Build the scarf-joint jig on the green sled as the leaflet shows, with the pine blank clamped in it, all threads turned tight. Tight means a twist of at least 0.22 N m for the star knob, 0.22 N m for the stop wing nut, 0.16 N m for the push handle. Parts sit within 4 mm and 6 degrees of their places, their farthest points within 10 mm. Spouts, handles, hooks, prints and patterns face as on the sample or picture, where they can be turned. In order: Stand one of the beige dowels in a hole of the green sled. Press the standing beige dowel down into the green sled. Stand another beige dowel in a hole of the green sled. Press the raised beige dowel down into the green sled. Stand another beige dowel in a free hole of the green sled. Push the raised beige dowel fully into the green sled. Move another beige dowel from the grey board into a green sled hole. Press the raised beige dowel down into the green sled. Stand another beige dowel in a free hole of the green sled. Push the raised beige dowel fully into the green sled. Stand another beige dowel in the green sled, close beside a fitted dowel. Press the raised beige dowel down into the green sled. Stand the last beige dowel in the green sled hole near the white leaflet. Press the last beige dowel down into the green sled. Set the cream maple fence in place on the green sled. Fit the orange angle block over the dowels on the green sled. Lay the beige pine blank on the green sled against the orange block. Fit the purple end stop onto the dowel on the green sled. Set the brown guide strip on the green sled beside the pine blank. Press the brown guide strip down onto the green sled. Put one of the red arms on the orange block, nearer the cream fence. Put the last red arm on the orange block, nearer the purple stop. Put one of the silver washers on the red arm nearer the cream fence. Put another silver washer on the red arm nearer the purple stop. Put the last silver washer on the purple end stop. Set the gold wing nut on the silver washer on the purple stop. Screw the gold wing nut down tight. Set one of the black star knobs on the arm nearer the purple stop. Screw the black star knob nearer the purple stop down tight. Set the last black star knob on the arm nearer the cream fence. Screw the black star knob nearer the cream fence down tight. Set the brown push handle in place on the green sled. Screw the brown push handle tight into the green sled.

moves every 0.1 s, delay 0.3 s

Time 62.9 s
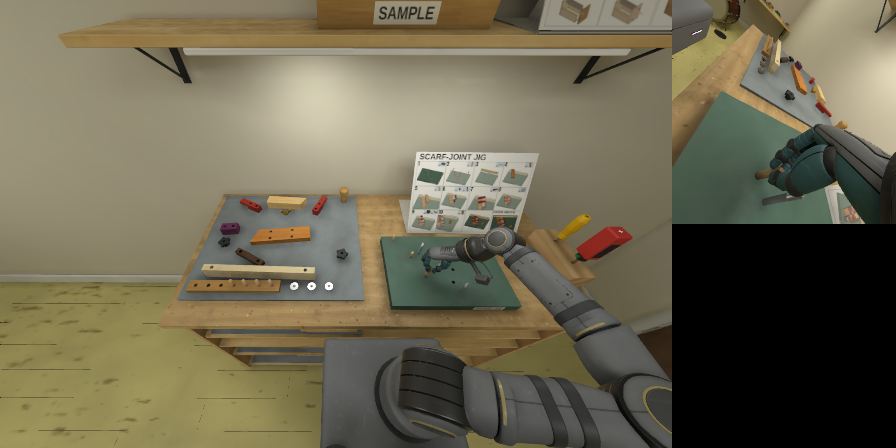C551 R576657333500600500413500550002t513531604i520545605m505547606e604601245 E500549

hold
hold
hold
hold
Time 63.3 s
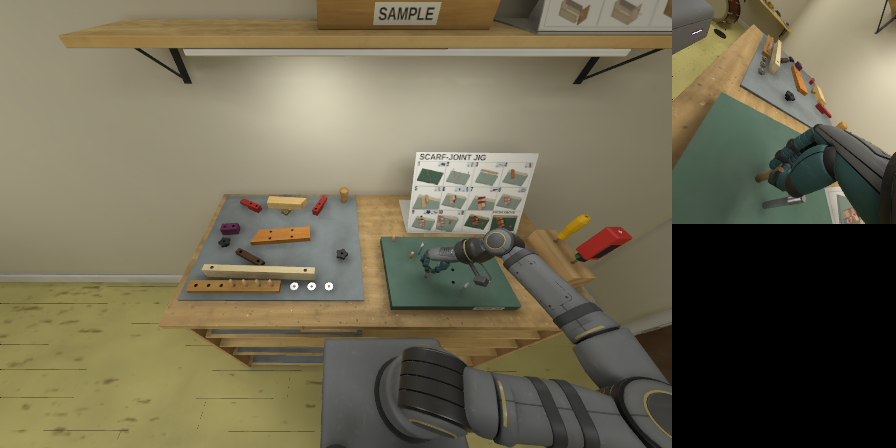C551 R575657333500600501413500550002t513531604i520544605m505547605e605602245 E500549

R500498501t500503499i500499499m500498499
R500496501t500501500i500501500m500500501
R500491501t500499500m500501500
R499485501499500499500t500498500i500502500m500502500
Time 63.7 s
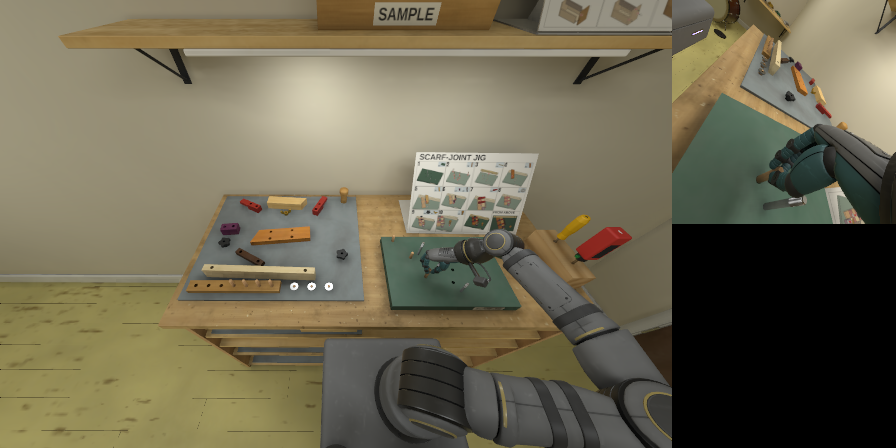C551 R575657332500600501413500550002t513531604i520544605m505547605e605602244 E500549

R499483501496500494500t500498500i500502500m500502499
R498484502493500488500t500497500i500503500m500503500
R497487503490500484500t500495500i500508500m500506500
R495489505490500483500i500508500m500505500
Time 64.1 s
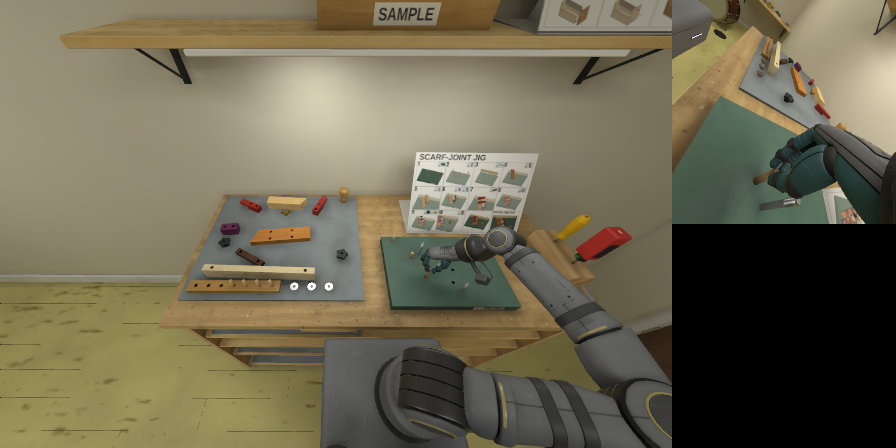C551 R575654332501600500414501550005t513529604i520545605m505549606e604601244 E500549

R495491506492500486500
R495494506494500489500
hold
hold
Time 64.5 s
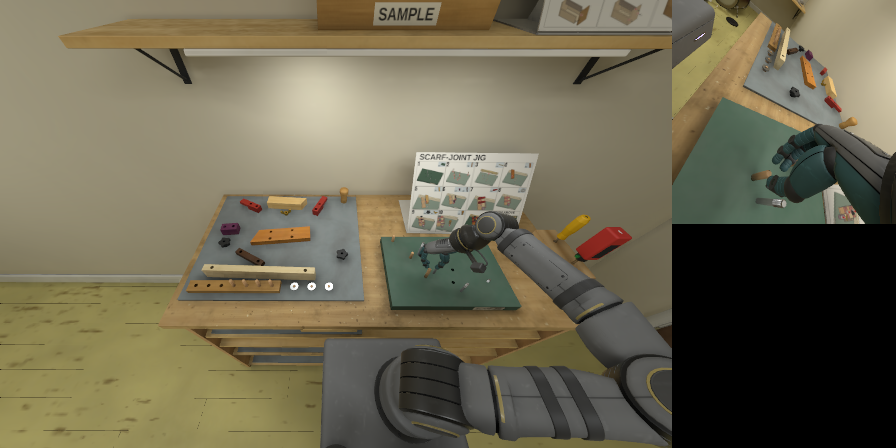C551 R574650333516598490415519549016t512525604i520553605m505554605e602592250 E500549

hold
hold
Rt500501501i499498501m500497500
Rt500504501i499496501m500495500
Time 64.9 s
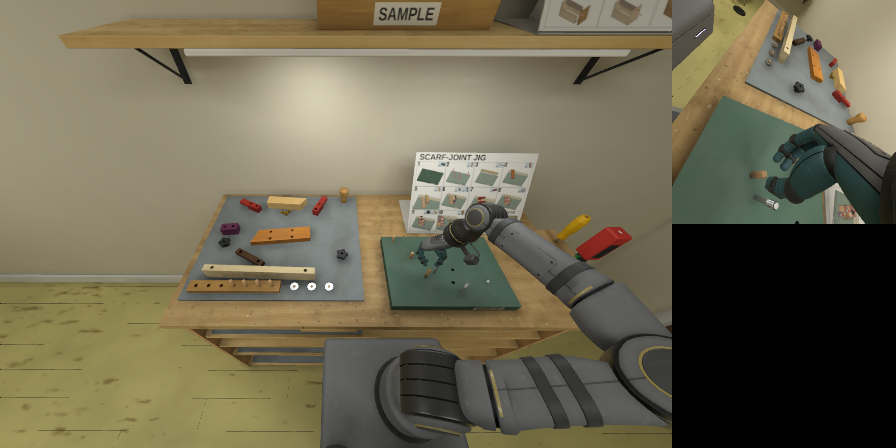C551 R574649334524596486417527548018t513524604i521555605m505555605e600587254 E500549

Ri500495500m500495500
Rt500506500i500493500m500495500
Rt500506500i500493500m500495500
Rt500506500i500493500m500495500
Rt500506500i500494499m500494500
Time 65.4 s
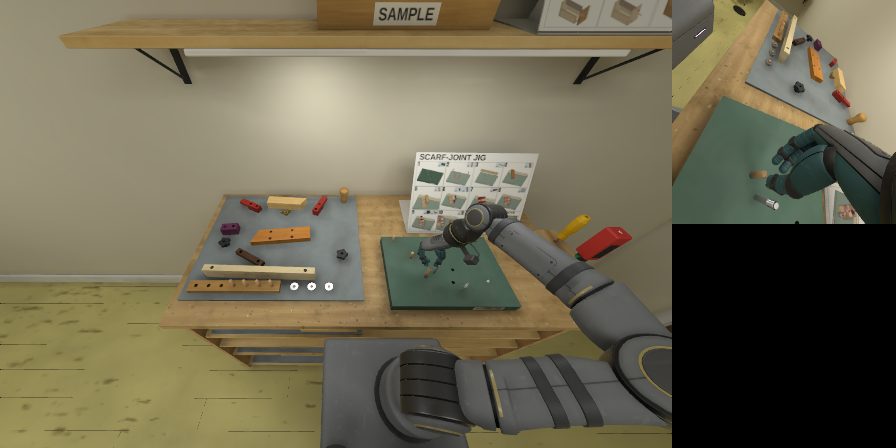C551 R574649334524596486417527548011t513527605i520551606m505550605e600587254 E500549

Rt500503499m500499499
Rt501507497i499495498m500497498
Rt501511496i498494498m500495497
Rt501514494i498493497m500493497
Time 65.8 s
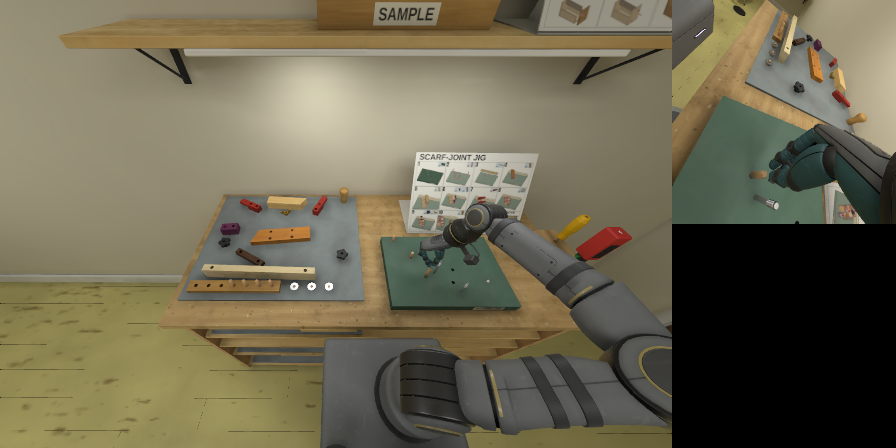C551 R574649334524596486417527548000t513534605i520543606m505544606e600587254 E500549

Rt501505499i499497499m500497500
Rt500502499i499498499m500499500
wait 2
R500506499
R500512498499500499500
R500515497
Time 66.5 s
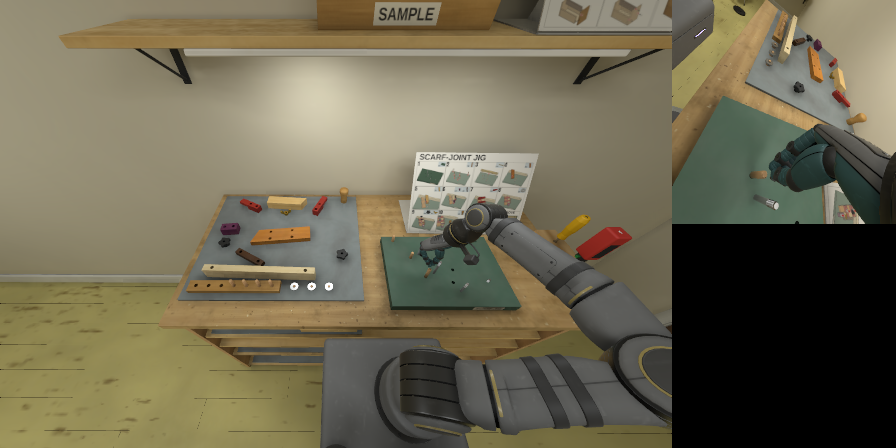C551 R574649334524596486417527548000t512536604i520542605m506543605e600587254 E500549

R500513498
R500510499500500500500
R500508500
R500507500
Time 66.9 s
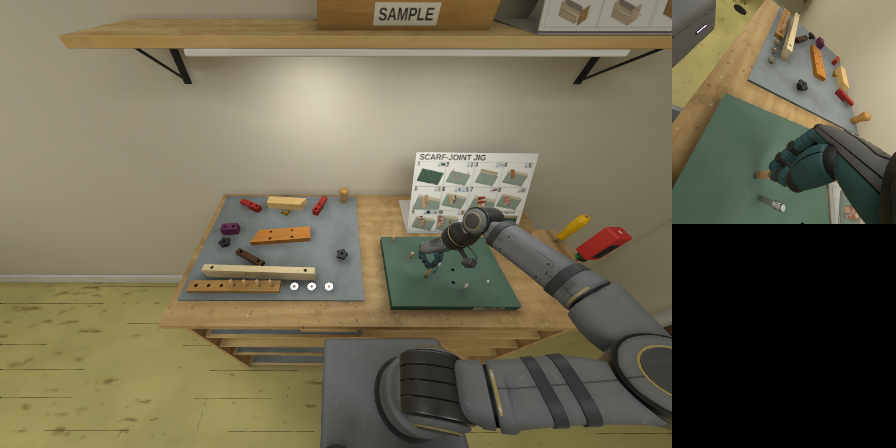C551 R574652333524596486417528548000t512536604i520542605m506543605e600587254 E500549

R501507500
R501509500
R501511500t501507498i499496499m500500501
R500513500
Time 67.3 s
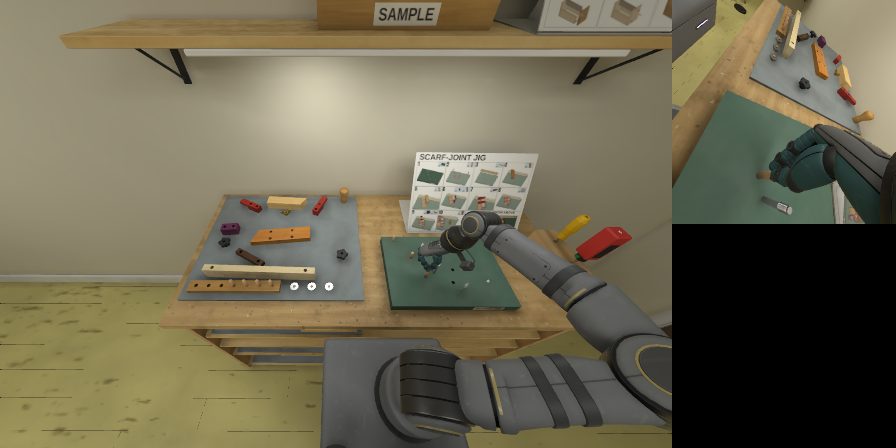C551 R574654333524596486417528548000t512535604i520542605m505541603e600588255 E500549

R500514500
R500517501
R500518501t501509497
R500518501t501511497m500501500
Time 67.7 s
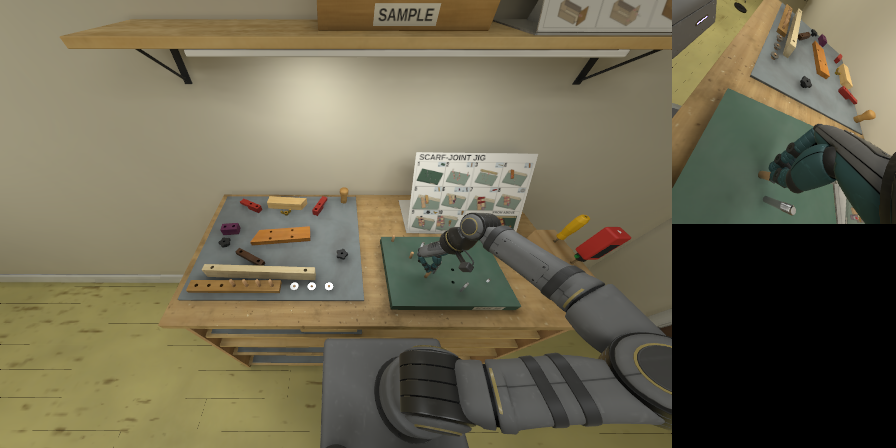C551 R574656333524596486417528548000t512534604i519540605m505539603e601588255 E500549

R500519500t502512496i499497499e504510501
R501517500t502513496m500500499
R501515500t502514495i499496498m500498499
Rt502515495
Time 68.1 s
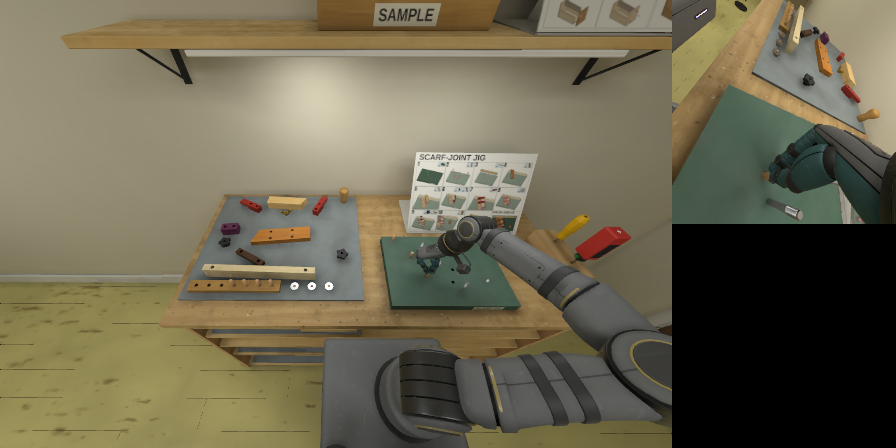C550 R574659334525596486417529548000t512533605i519540605m505539603e601588256 E500549

Rt503516494i499496498
Rm499497499
Rt502512496i500498499m499499500
Rt502510497i500499500m500501500
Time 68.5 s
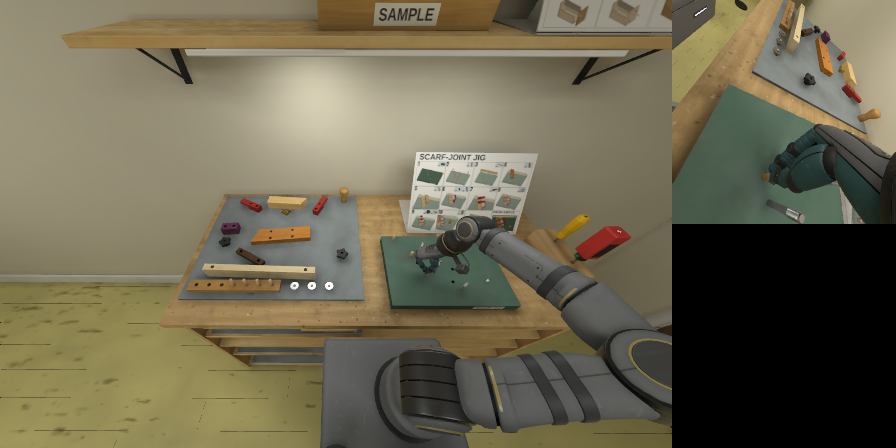C550 R573659334526596486417529548000t512533605i519539604m505540603e601589257 E500549

Rt502511497m500501500
R503513500t502509497i500501500m500501500
R503508500t501503499i501506501m500506501
R503504500t501495500i502514502m501512502
R503501501t501492500i502515502m501513502
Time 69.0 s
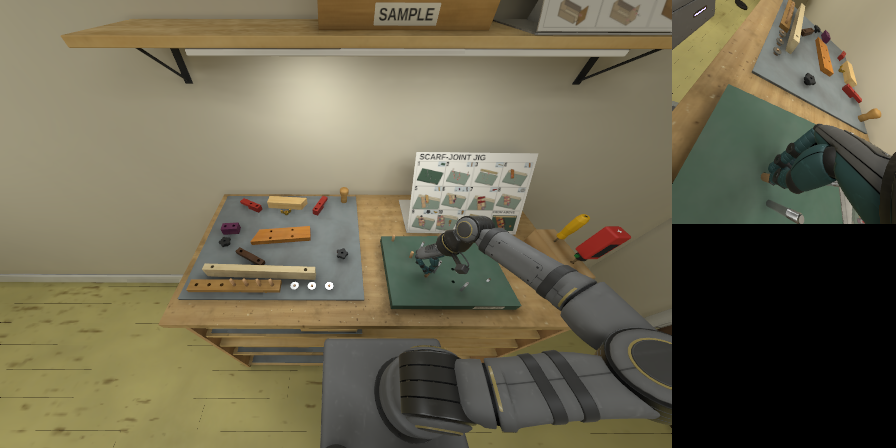C550 R573659334526596486417529548000t512532605i519539605m505541604e601589257 E500549

R503497500t501491500i501513500m500509501
R502492500t501491500i500508499
R499486501i499504499
R496480502t500499500
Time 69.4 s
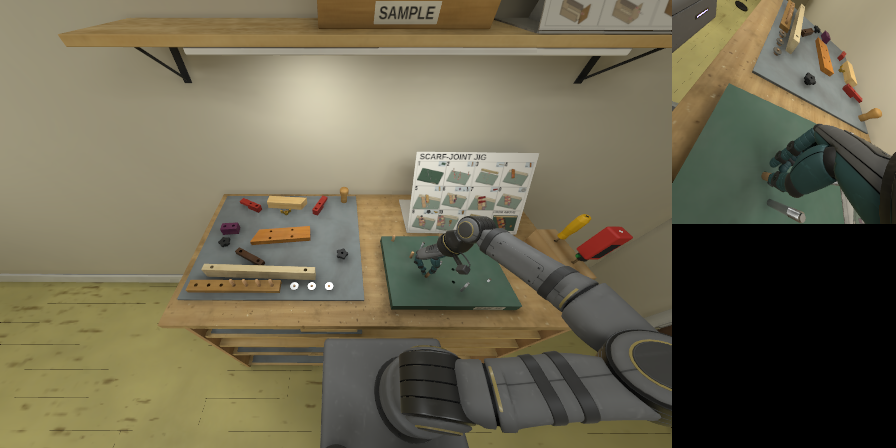C551 R574659333525596486417529548010t512528604i521549607m506552606e601589256 E500549

R484477507t500502500
R465478513
R447483519500499501500e492488530
R435490522501498502500e491490538
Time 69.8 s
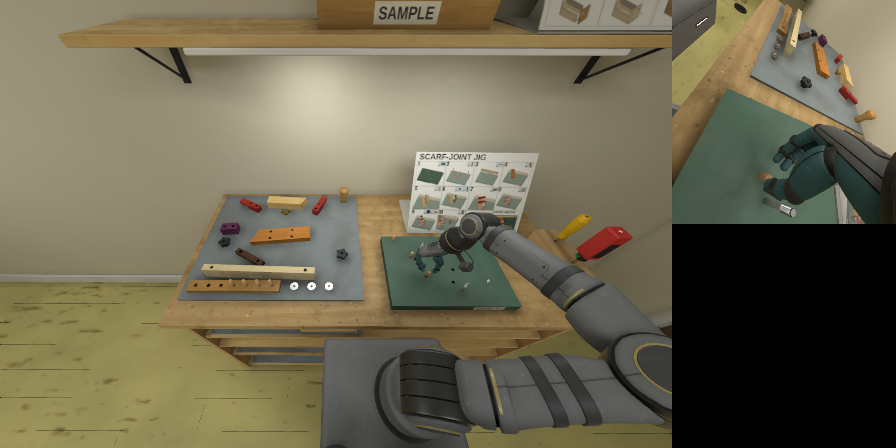C551 R573655333524596486417528548020t513522604i520555606m505554606e601588255 E500549

R430495524502497503500e489493543
R429499524502496504500
R429500524502496504500
R429500523502496505500
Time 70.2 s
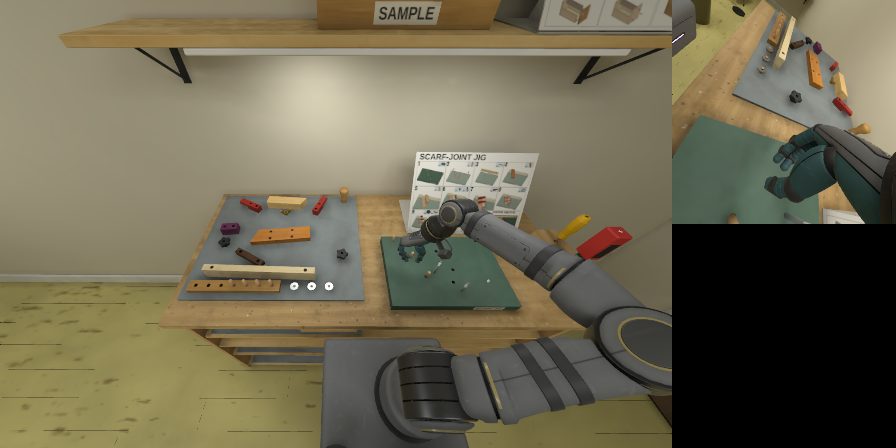C551 R558649339524596486416527547018t513524604i520555606m505554606e598584262 E500549

R428500521503496505500
R428500519503496505500e474499546
R427500516503496505500e471500544
R426500512502496504500e468500542
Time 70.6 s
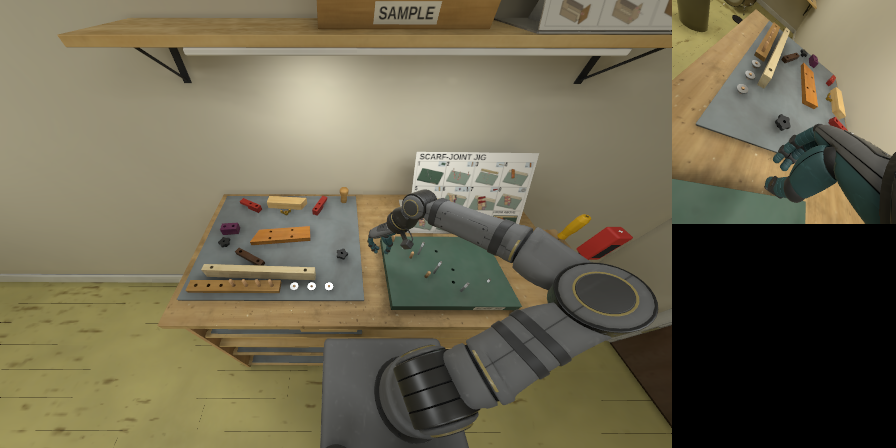C551 R535649346520597489413523544018t513524604i520555606m505555606e593582277 E500549

R426500507502496505500
R425500502502496504500
R426500498502496505500
R426499494503496505500
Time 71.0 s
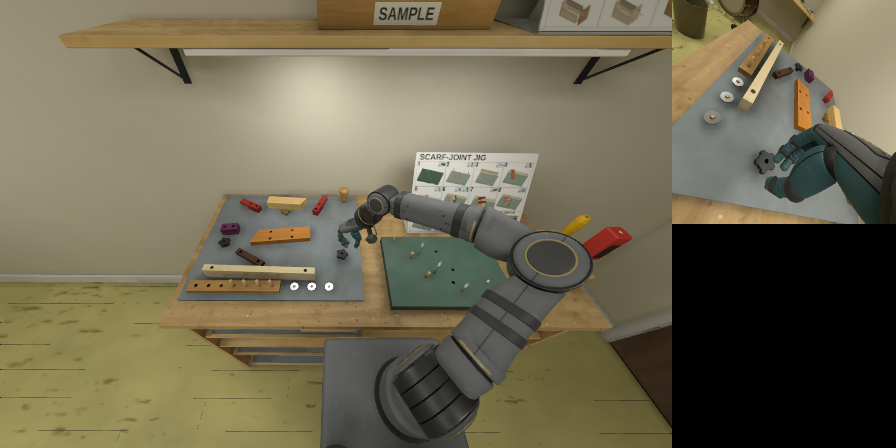C551 R512649351516598492410518541018t513524604i520555606m505555606e584581291 E500549

R427499489502496505500e458499523
R427499484502496505500e457500520
R428499480502496505500e457500517
R429499476502496505500
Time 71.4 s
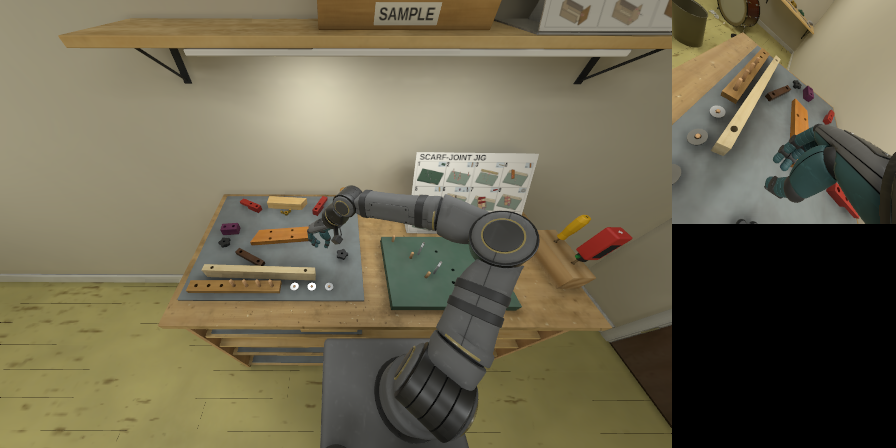C551 R488650351512599495408513537018t513524604i520555606m505555606e571581302 E500549

R431499473502496505500
R432500471502496505500
R432500469502496505500
R433500469502496505500e451503504
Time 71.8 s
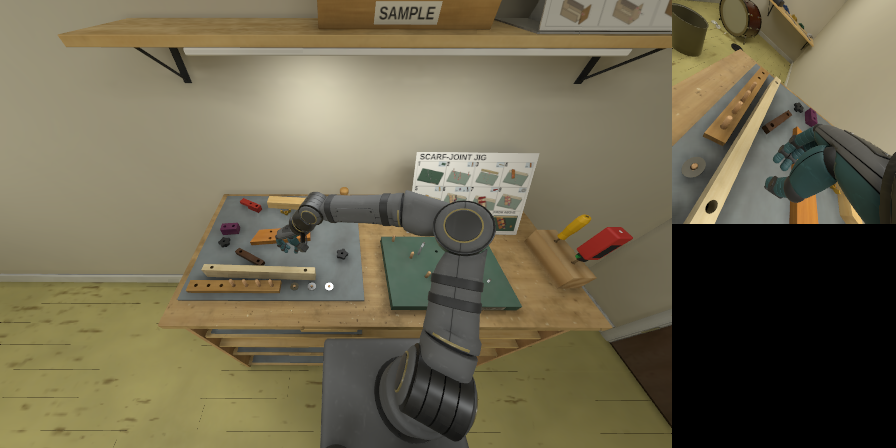C551 R465649345507600497406508533018t513524604i520555606m505555606e558580308 E500549

R433501468501496504500
R434505469501497504500
R441516472
R454530479
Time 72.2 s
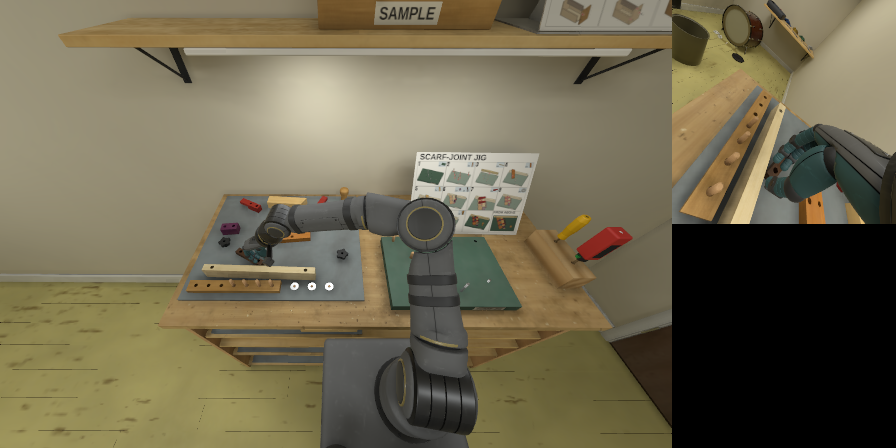C551 R443649336503600499404503529018t513524604i520555606m505555606e542579310 E500549

R471537486
R486534493
R496524498
R500513500
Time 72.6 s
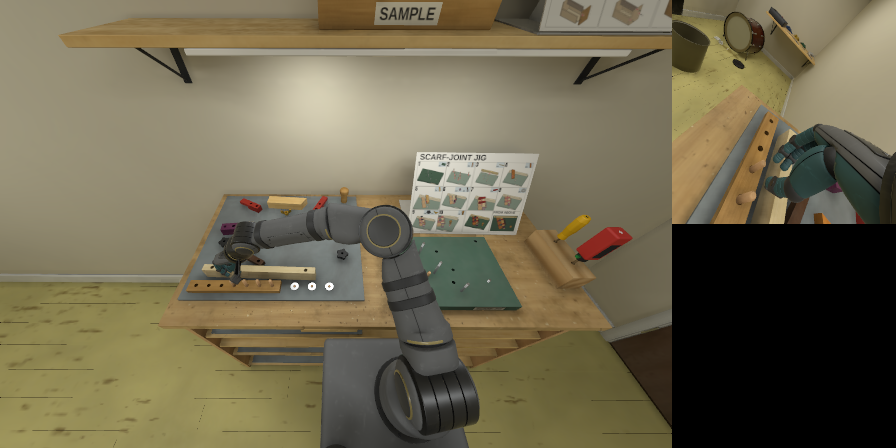C551 R425655328500600499404501527018t513524604i520555606m505555606e526583310 E500549

R501506500
R501502500
hold
hold
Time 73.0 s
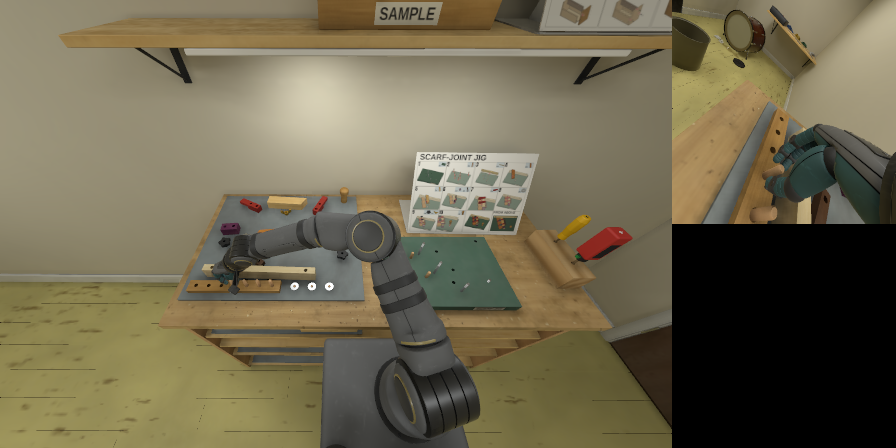C551 R422663326500600500404500527018t513524604i520555606m505555606e520586310 E500549

hold
hold
hold
R502499500
hold
R502498500
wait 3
Rt500503500i500496500m500497500
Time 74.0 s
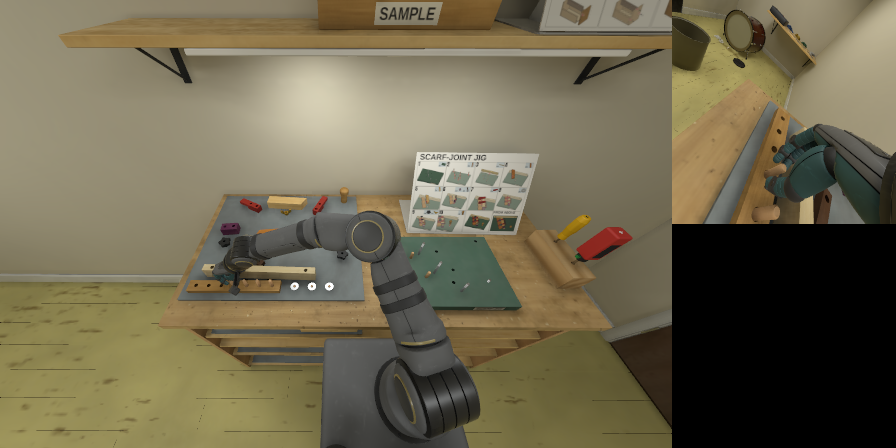C551 R423663326500600500404500527018t513524604i520555606m505555606e520586310 E500549

Rt500505500i500494500m500494500
Ri500494500
Rt500505500i500493500m500494500
Rt500504500i500493500m500494500
Rt500504500i500493499m500494499
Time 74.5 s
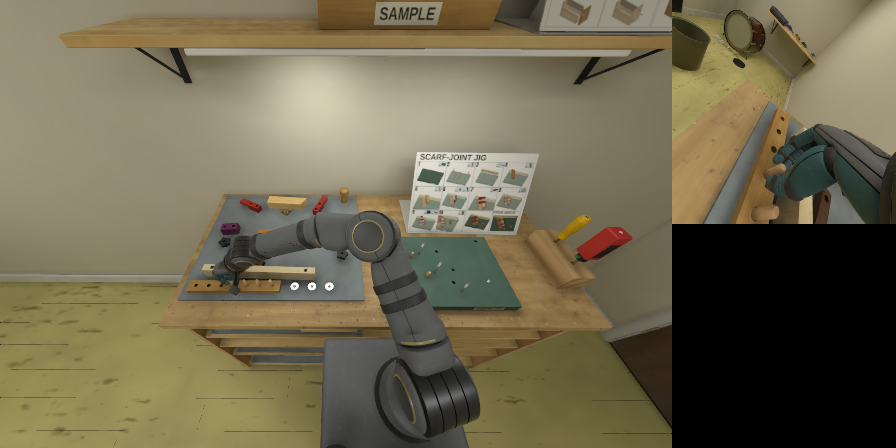C551 R423663326500600500404500527013t513526604i520552606m505552606e520586310 E500549

Rt500501499i500497498m500499499
Rt500506498i499497498m500499498
Rt501511496i499497498m500497498
Rt501510497
